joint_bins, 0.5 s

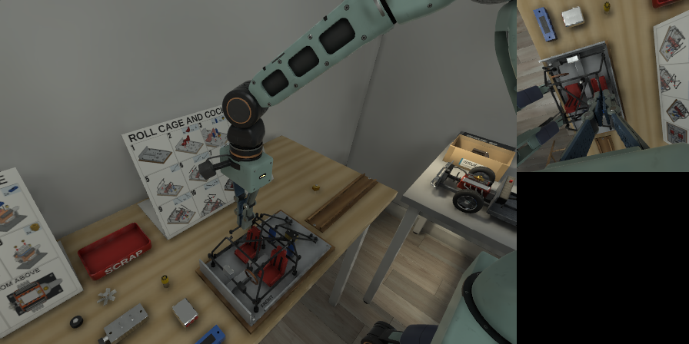R joints -7 31 13 103 -9 47 -66, 499 144 139, 0 0 -100, 100 1 0, 3. Torso joints 344. Base. Camera 170 442 596, 57 -58 -59, -69 -72 4

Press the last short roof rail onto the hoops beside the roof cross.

128 130 128 129 127 126 128 0 128 128 128 128
